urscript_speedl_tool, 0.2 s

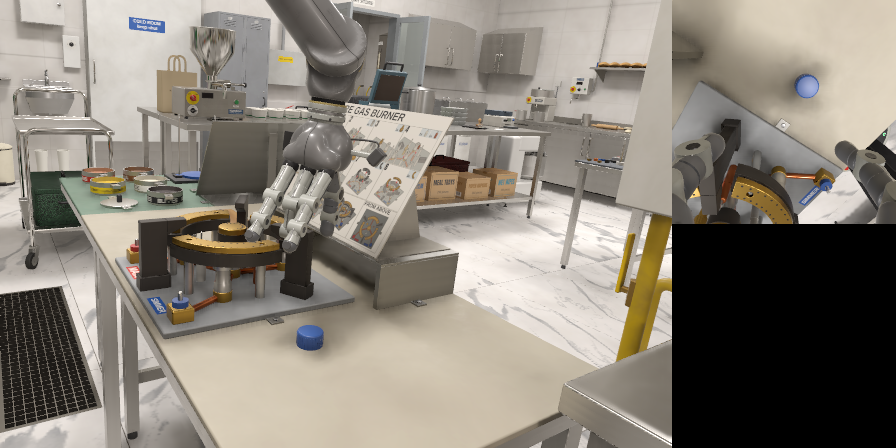R -24 237 804, -7 100 -3, -40 -6 -91, 111, tips 0 -72 177, 30 124 157, 0 62 178, -30 124 158. Base. Camera 405, 2 27 96, 100 -8 0

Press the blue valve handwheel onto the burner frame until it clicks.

speedl(in_tool([0.114, 0.126, 0.150, 0.09, 0.15, -0.09]), a=5)
rq_move(99)
set_thumb([0.000, 0.025, 0.000])
set_index([0.000, 0.000, 0.000])
set_middle([0.000, -0.034, 0.000])
set_ring([0.000, 0.000, 0.000])
set_base([0.000, 0.000, 0.00])
